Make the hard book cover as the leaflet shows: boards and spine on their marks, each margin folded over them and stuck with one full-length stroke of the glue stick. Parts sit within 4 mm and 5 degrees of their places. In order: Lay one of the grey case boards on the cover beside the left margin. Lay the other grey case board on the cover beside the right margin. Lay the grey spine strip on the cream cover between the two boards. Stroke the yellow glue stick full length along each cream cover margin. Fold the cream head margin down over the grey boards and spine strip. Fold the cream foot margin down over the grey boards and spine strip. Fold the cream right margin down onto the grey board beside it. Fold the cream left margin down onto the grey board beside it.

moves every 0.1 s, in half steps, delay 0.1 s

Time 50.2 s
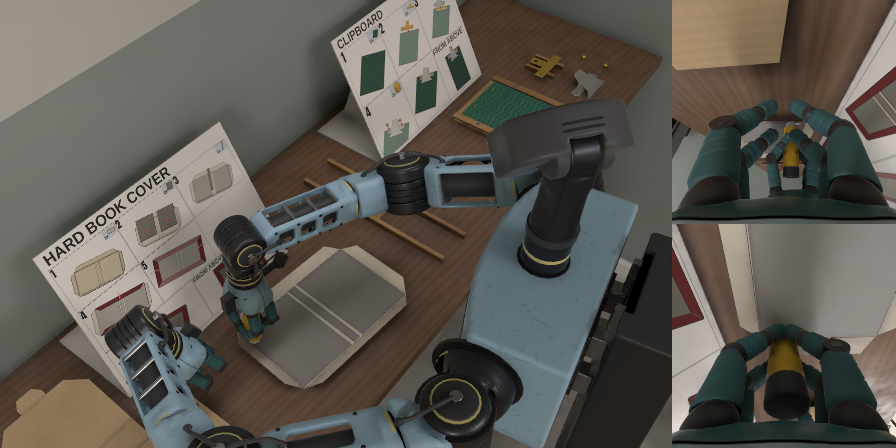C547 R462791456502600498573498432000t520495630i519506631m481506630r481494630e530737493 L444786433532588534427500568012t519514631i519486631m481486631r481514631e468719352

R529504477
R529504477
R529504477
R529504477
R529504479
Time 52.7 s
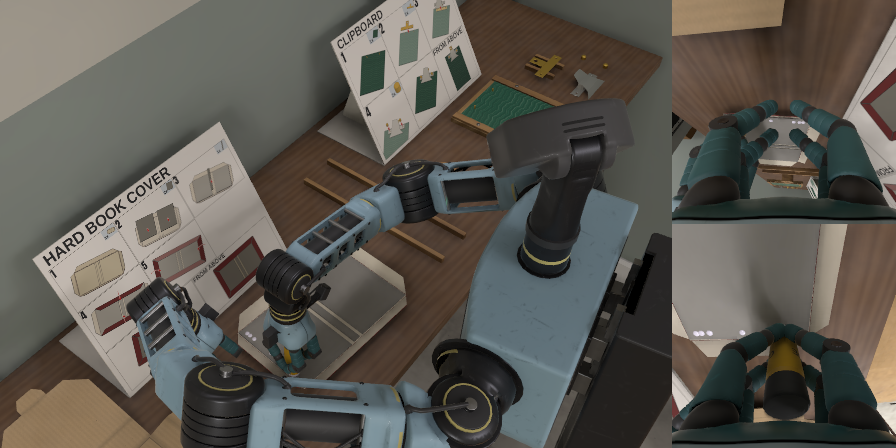C547 R481791438502600498573497432000t520495630i519506631m481506630r481494630e533744494 L454787443531593517428512569012t519514631i519486631m481486631r481514631e468702375

R526500482502500501500 L605512616443508505500
R520494487508500502500 L607514615444508507500
R515496492507500504500 L615518602455508506500e586548669
R508502494i500483491r500517491 L622524584468506504500e585540629
R505506497t499507496i500487494m500488494r500513494 L606530558
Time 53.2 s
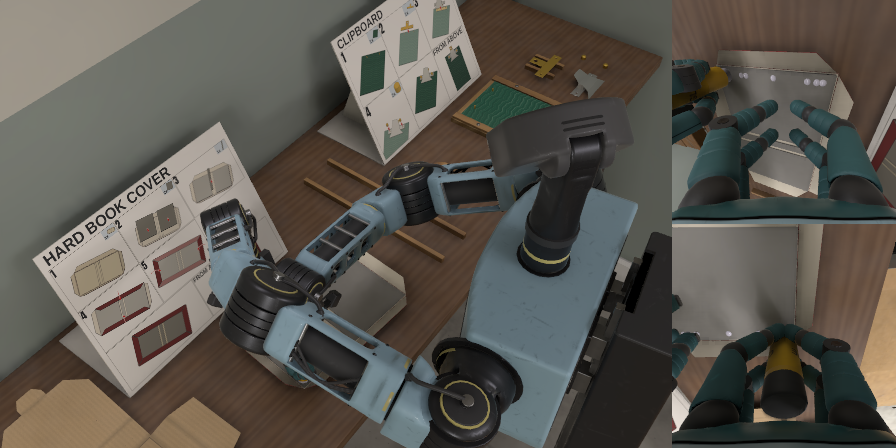C547 R485791436501600501574500432000t520495630i519506631m481506630r481494630e533744493 L474790464528594479431535564012t519514631i519486631m481486631r481514631e482708411

R502506499502500501500 L572530532493502502500
Rt499508496i500486493m500486493r500514493 L537522515
Rt499510495i500484491m500485492r500516491
Rt499511495i500482491m500483491r500518491
R502504499i500482490r500518490 L502500499
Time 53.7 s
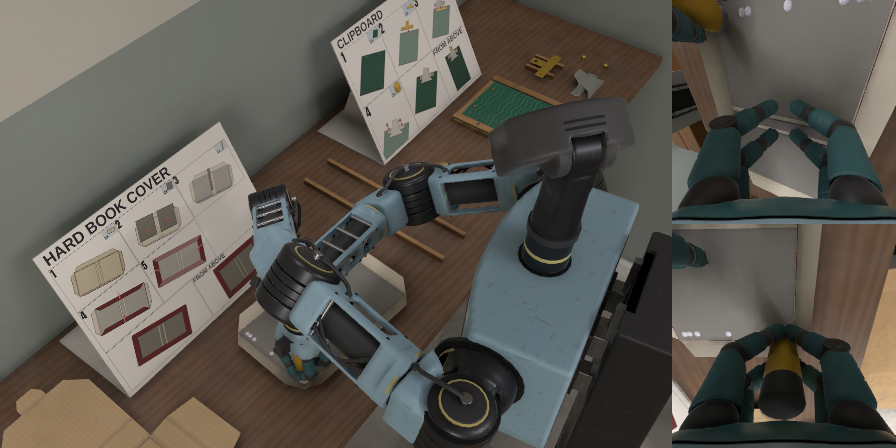C547 R485791436500600502573501432000t520495630i519506630m481506630r481494630e533744493 L486795470527593474432537563012t519514631i519486631m481486631r481514631e487711416

Rm500483491
hold
hold
R507504504
R512506508
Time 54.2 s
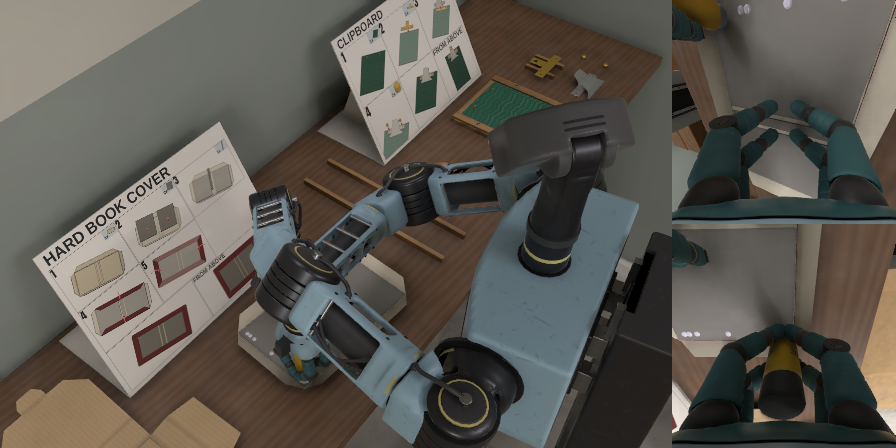C547 R485791436500600502573501432000t520495630i519506630m481506630r481494630e533744493 L486795470527593474432537563012t519514631i519486631m481486631r481514631e487711416

R519506516 L504504499
R525506523 L508510500500498500500
R529506529 L508516500
R531506531 L506518500
R531506531 L502514499
